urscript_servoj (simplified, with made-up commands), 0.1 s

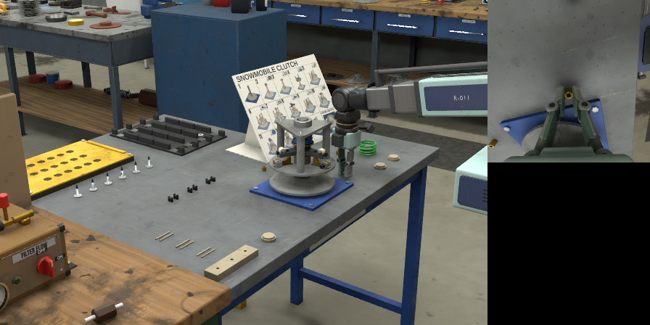R joints 14 77 73 73 0 -77 -89, 621 -144 22, 0 0 -100, -97 25 0, 12. Torso joints 701. Base. Camera -333 1516 795, 59 -72 -36, -78 -62 -2
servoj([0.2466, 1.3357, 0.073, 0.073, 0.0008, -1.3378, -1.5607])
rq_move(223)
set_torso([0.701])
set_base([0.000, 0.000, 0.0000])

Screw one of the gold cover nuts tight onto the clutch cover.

servoj([0.2466, 1.4099, 0.069, 0.069, 0.0008, -1.4124, -1.5607])
rq_move(255)
